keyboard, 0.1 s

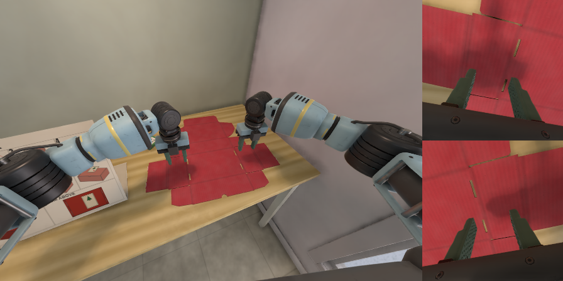R 156 441 434, -2 100 1, 97 2 23, 50. L -136 443 363, 1 100 0, 97 -1 23, 50. Base. Camera 518, 0 68 73, 100 0 0

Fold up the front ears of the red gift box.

R> d2 f7 L> a1 f7
